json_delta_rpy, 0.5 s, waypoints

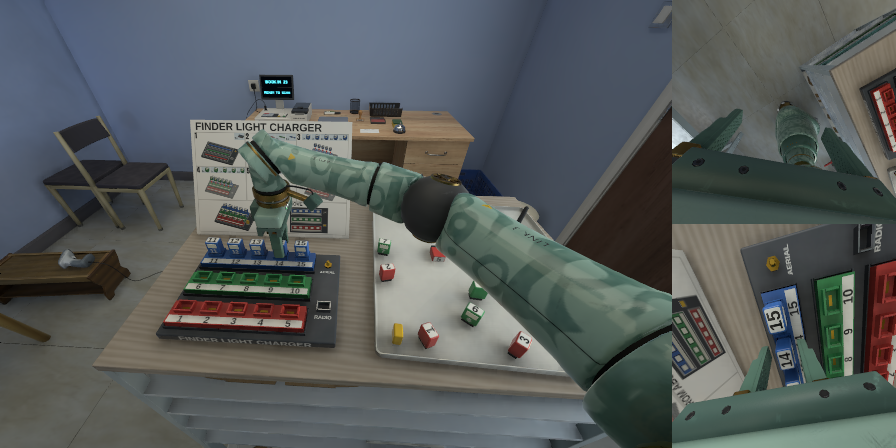R 605 -69 73, 0 1 -100, -91 41 0, 37. L 380 377 231, 0 0 -100, 34 -94 0, 110. Base. Head -21 39. Camera 169 -31 470, 73 -28 -62, -36 -93 0

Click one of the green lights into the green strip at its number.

{"right": {"position": {"x": -10.7, "y": -64.3, "z": 65.5}, "rotation": {"roll": -0.1, "pitch": -0.2, "yaw": 24.2}, "grip": 0.38}, "left": {"position": {"x": -0.1, "y": 0.0, "z": 0.1}}}
